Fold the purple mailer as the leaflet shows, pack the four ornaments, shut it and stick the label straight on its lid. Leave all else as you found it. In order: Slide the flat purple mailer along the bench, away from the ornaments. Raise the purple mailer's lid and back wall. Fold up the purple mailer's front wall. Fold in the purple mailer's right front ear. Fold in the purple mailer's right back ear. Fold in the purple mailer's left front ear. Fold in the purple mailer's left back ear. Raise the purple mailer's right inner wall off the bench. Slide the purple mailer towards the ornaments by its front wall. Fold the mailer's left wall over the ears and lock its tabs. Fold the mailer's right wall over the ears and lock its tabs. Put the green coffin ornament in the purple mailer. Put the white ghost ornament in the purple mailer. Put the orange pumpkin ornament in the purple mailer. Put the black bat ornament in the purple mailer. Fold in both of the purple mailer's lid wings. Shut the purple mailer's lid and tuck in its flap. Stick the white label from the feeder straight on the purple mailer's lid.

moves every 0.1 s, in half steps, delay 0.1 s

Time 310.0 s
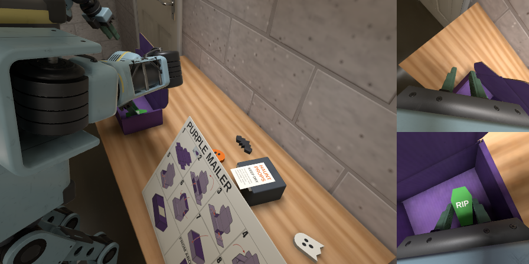C543 R445667450541590513529500404045e479586400 L418611507533588534587486452030e333596467

hold
R502502499
hold
hold
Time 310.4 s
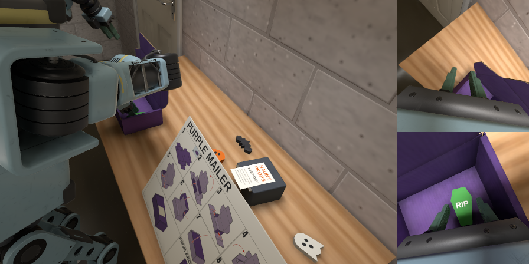C543 R445669450541590513529500404063e478587400 L418611507533588534587486452030e333596467

hold
R503444494
R508388486499502503500
R516366480498504505500
R519372473497506506500
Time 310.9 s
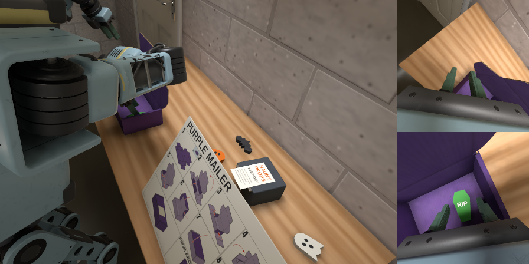C543 R446657449540591513529501404063e483580400 L418611507533588534587486452030e332596467

R528376468496510509500
R538380461495514512500
R551390451492520518500
R564404442489528522514
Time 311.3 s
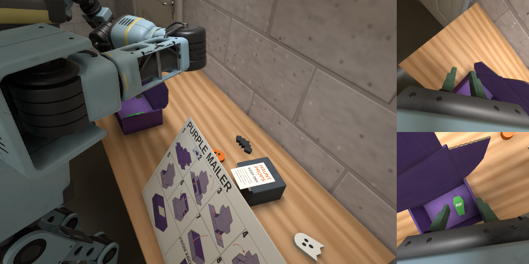C543 R452630442534594508522501402063e496566394 L417611507533588534587485452030e332596467

R581430432485534527500
R593454425483540530500
R599480420480542530500
R601498419478540526500
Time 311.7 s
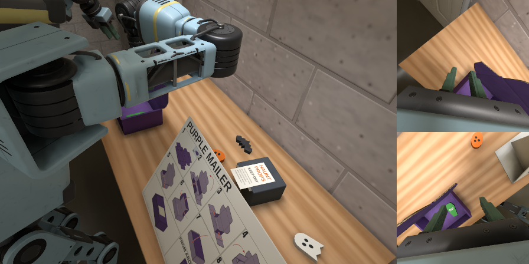C543 R468614428515599493498493400077e514561377 L417611507533588534587485452030e332596467

R601512419479536521500
R602518420484530516500
R602524420487524510500
R599528420490522506500e523502402
